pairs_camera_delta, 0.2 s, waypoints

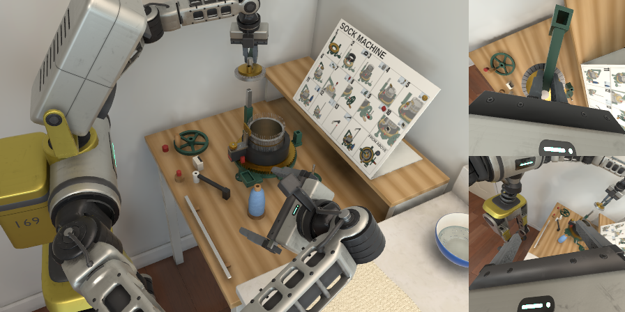R 51 81 769, -55 -12 83, 48 -86 19, 110. L 52 -310 1397, 7 60 80, 99 5 -13, 16. Base. Camera 1061, 0 -72 -69

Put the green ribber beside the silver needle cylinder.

R: position x=+0 y=+1 z=+0 rotation rx=+0.0 ry=+0.0 rz=+0.0 | L: position x=+16 y=+22 z=-50 rotation rx=+1.5 ry=-9.4 rz=-9.0 grip=-16 | base forward=+0 left=+0 turn_left=+0.0
